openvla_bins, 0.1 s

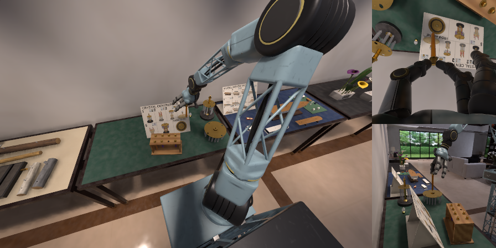R 5 -152 937, -21 29 93, -93 24 -29, 8, tips 0 -18 175, 30 94 176, 0 14 178, -30 94 176. Base. Head -22 48. Camera 963, 0 -67 -74

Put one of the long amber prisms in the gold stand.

139 115 136 128 132 133 0 128 128 128 128 128 128 128 128 128 128 128 128 128 128 128 128 128
